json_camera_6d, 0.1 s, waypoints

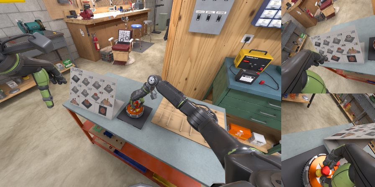R -23 85 710, 1 73 68, -100 4 -4, 22, tips 16 29 124, 24 67 126, 6 65 125, -10 42 57, -22 41 52. L -277 -8 350, 0 74 67, 22 65 -72, 96, tips 15 12 123, 21 -106 124, 4 -106 125, -13 -107 122, -28 -104 102. Base. Camera 657, 0 -74 -67
{"right": {"position": [-0.023, 0.085, 0.710], "rotation": [0.055, 0.677, -0.734, -0.998, 0.043, -0.036], "gripper": 0.022, "thumb": [0.016, 0.029, 0.124], "index": [0.024, 0.067, 0.126], "middle": [0.006, 0.065, 0.125], "ring": [-0.010, 0.042, 0.057], "little": [-0.022, 0.041, 0.052]}, "left": {"position": [-0.277, -0.008, 0.350], "rotation": [0.975, -0.153, 0.162, 0.223, 0.655, -0.722], "gripper": 0.096, "thumb": [0.015, 0.012, 0.123], "index": [0.021, -0.106, 0.124], "middle": [0.004, -0.106, 0.125], "ring": [-0.013, -0.107, 0.122], "little": [-0.028, -0.104, 0.102]}, "base": [0.000, 0.000, 0.000]}

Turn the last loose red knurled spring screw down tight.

{"right": {"position": [-0.024, 0.085, 0.709], "rotation": [0.450, 0.603, -0.659, -0.893, 0.308, -0.329], "gripper": 0.023, "thumb": [0.016, 0.029, 0.124], "index": [0.024, 0.067, 0.126], "middle": [0.006, 0.066, 0.125], "ring": [-0.010, 0.041, 0.064], "little": [-0.021, 0.039, 0.058]}, "left": {"position": [-0.279, -0.008, 0.350], "rotation": [0.975, -0.150, 0.166, 0.223, 0.657, -0.720], "gripper": 0.096, "thumb": [0.015, 0.012, 0.123], "index": [0.021, -0.106, 0.124], "middle": [0.004, -0.106, 0.125], "ring": [-0.013, -0.107, 0.122], "little": [-0.028, -0.104, 0.102]}, "base": [0.000, 0.000, -0.001]}
